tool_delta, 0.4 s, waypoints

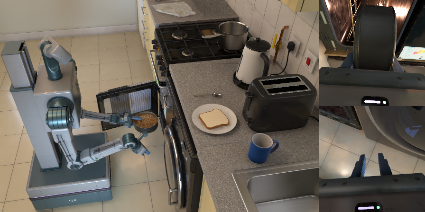R -92 1470 1288, 44 83 33, 59 1 -81, 28. L -154 1584 1678, 99 0 -16, 0 -100 0, 58. Camera 1861, 0 65 76, 100 1 0

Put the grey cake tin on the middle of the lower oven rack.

R500500500500500500500 L583469620499529500490
